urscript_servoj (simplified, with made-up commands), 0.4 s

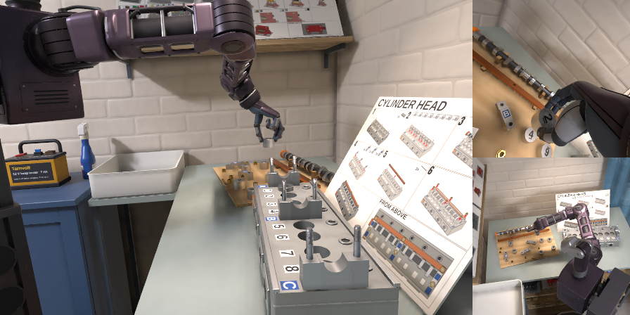R joints 97 52 -116 101 51 -72 101, 550 -284 155, 1 0 -100, 77 -64 1, 28, tips 13 19 104, 20 59 105, 6 59 105, -8 35 48, -18 35 43. Torso joints 718. Base. Camera -203 -811 294, 74 64 -21, 65 -76 -5
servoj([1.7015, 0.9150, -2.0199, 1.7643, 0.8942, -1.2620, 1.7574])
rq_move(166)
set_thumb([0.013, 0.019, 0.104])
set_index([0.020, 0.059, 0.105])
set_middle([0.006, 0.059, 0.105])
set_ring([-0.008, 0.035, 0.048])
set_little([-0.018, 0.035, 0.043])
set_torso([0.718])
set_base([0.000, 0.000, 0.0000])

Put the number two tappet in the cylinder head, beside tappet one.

servoj([1.8048, 1.2838, -2.0577, 2.0177, 0.8461, -1.2337, 1.5611])
rq_move(213)
set_thumb([0.014, 0.034, 0.100])
set_index([0.019, 0.051, 0.103])
set_middle([0.005, 0.051, 0.102])
set_ring([-0.008, 0.036, 0.047])
set_torso([0.717])
set_base([0.000, 0.000, -0.0001])
